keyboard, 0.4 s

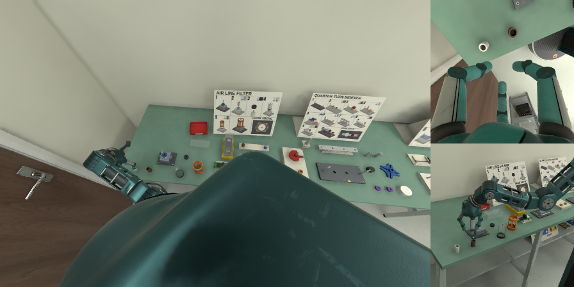R -471 718 272, 0 100 0, 49 1 -87, 44, tips 0 -30 153, 26 15 152, -26 15 152. Base. Camera 1719, 0 86 50, 100 1 0

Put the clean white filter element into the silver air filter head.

> a2 f1 w2 x1 B 57 0 -1.0
